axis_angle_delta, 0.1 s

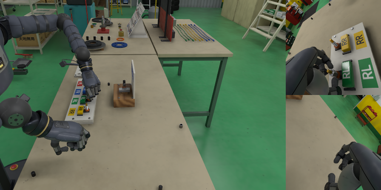R 399 -419 123, 6 1 -100, 96 26 6, 15, tips 17 26 106, 17 68 108, 7 44 74, -10 40 66, -21 39 59. L 456 5 37, 1 -5 -100, -24 97 -5, 12, tips 17 -28 107, 18 -66 108, 6 -43 74, -10 -40 66, -21 -39 60. Base. Camera 475 -926 621, 22 82 -52, 97 -24 3

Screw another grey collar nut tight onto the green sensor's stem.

right position: 0.0 0.0 0.0; gripper: 1.4; thumb: 0.0 -0.1 0.1; index: 0.0 0.0 0.0; middle: 0.0 0.0 0.0; ring: 0.0 0.0 0.0; little: 0.0 0.0 0.0
left position: -0.1 0.0 0.0; rotation: 0.01 0.00 1.00 14.7; gripper: 1.2; thumb: 0.0 0.0 0.0; index: 0.0 0.1 0.0; middle: 0.0 0.0 0.0; ring: 0.0 0.0 0.0; little: 0.0 0.0 0.0
base: 0.0 0.0 0.0
